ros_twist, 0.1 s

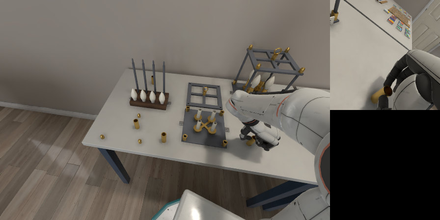R 508 -26 859, 2 -6 -100, 28 -96 6, 7, tips 25 44 154, 26 85 156, 9 61 101, -14 57 91, -30 55 81. Base. Head 27 49. Camera 10 191 1487, 58 29 -76, 45 -89 0

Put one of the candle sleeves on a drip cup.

twist: {linear: {x: -0.003, y: 0.009, z: 0.058}, angular: {x: 0.00, y: 0.00, z: 0.00}}
gripper: {position: 0.000}
thumb: {thumb_x: 0.000, thumb_y: 0.000, thumb_z: 0.000}
index: {index_x: 0.000, index_y: 0.000, index_z: 0.000}
middle: {middle_x: 0.000, middle_y: -0.006, middle_z: -0.016}
ring: {ring_x: -0.009, ring_y: -0.001, ring_z: -0.015}
little: {little_x: 0.005, little_y: 0.000, little_z: -0.014}
cmd_vel: {linear: {x: 0.000, y: 0.000}, angular: {z: 0.00}}
head: {pan: 0.00, tilt: 0.00}
